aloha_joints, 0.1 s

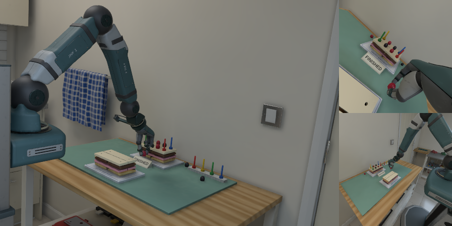R joints 2 38 119 -15 0, 584 -4 110, 1 0 -100, 100 -3 1, 7, tips 15 31 124, 15 61 126, 7 44 71. Torso joints 721. Base. Camera -469 -996 572, 76 63 -19, 65 -75 10
[0.035, 0.658, 2.085, -0.254, -0.006, 0.07, 0.015, 0.031, 0.124, 0.015, 0.061, 0.126, 0.007, 0.044, 0.071, 0.721, 0.000, 0.000, 0.000]

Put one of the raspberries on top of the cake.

[-0.028, 0.569, 2.242, -0.319, -0.005, 0.03, 0.015, 0.033, 0.123, 0.015, 0.058, 0.125, 0.007, 0.043, 0.071, 0.721, 0.000, 0.000, 0.000]
